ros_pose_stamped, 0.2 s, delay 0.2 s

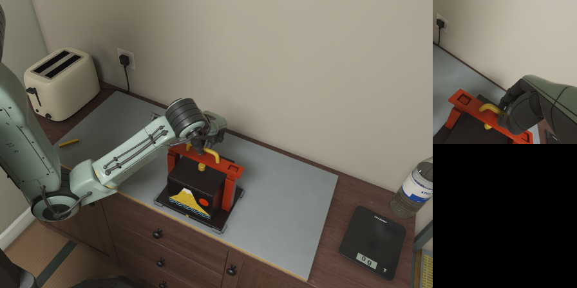R 448 -223 1066, 5 1 -100, 100 -7 4, 7, tips 19 42 148, 31 67 150, 8 69 149, -14 52 68. Base. Camera -177 -501 1798, 64 25 -72, 42 -90 7
pose: {position: {x: 0.4480, y: -0.2230, z: 1.0658}, orientation: {x: 0.731, y: 0.682, z: 0.021, w: 0.011}}
gripper: {position: 0.0069}
thumb: {thumb_x: 0.0190, thumb_y: 0.0418, thumb_z: 0.1482}
index: {index_x: 0.0307, index_y: 0.0670, index_z: 0.1500}
middle: {middle_x: 0.0079, middle_y: 0.0686, middle_z: 0.1492}
ring: {ring_x: -0.0136, ring_y: 0.0515, ring_z: 0.0676}
base: {forward: 0.0000, left: 0.0000, turn_left: 0.000}

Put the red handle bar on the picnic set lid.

pose: {position: {x: 0.4483, y: -0.2235, z: 1.0439}, orientation: {x: 0.732, y: 0.681, z: 0.022, w: 0.013}}
gripper: {position: 0.0000}
thumb: {thumb_x: 0.0205, thumb_y: 0.0567, thumb_z: 0.1436}
index: {index_x: 0.0294, index_y: 0.0592, index_z: 0.1470}
middle: {middle_x: 0.0071, middle_y: 0.0619, middle_z: 0.1464}
ring: {ring_x: -0.0135, ring_y: 0.0507, ring_z: 0.0681}
